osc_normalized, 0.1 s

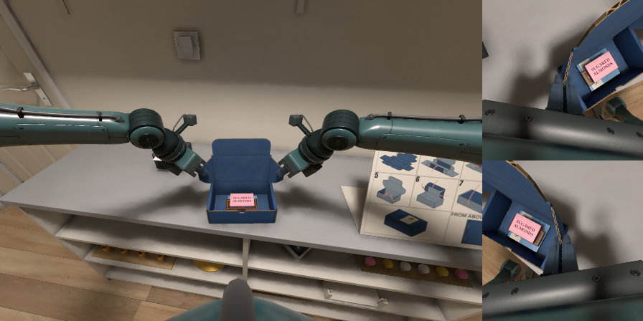R 497 -126 141, 40 32 -86, 64 -77 1, 2. L 505 107 139, 37 -34 -86, -69 -72 -1, 2. Base. Camera 115 -1 485, 79 -1 -62, -1 -100 0

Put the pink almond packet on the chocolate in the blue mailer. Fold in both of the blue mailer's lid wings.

[-0.025, 0.034, -0.010, 0.005, -0.039, -0.202, 1.00, -0.031, -0.036, -0.011, -0.008, -0.040, 0.212, 1.00, 0.000, 0.000, 0.000]
